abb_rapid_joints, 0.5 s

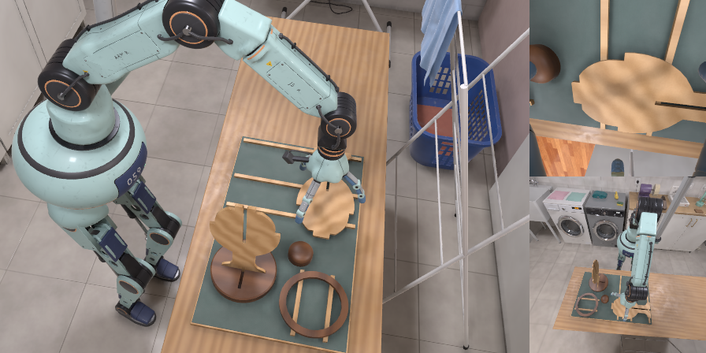R joints -9 40 85 -10 49 -60, 566 62 938, 3 -12 -99, 25 96 -11, 142, tips 0 -96 137, 83 48 137, -83 48 138. Torso joints 301. Base. Camera 658 -655 1977, -18 56 -81, 93 37 5
MoveAbsJ [-9.1,39.8,84.7,-10.3,49.4,-59.8], vmax, fine, tool0;
g_MoveTo 142.1;
Set_thumb [0.0,-95.8,137.4];
Set_index [82.5,47.7,137.5];
Set_middle [-83.1,47.9,137.6];
Set_torso [301.1];
Set_base [0.0,0.0,0.0];

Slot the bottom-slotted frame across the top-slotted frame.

MoveAbsJ [-7.4,43.1,82.3,-0.7,48.6,-67.8], vmax, fine, tool0;
Set_thumb [0.0,-96.3,137.2];
Set_index [82.5,47.8,137.4];
Set_middle [-82.8,47.7,137.8];
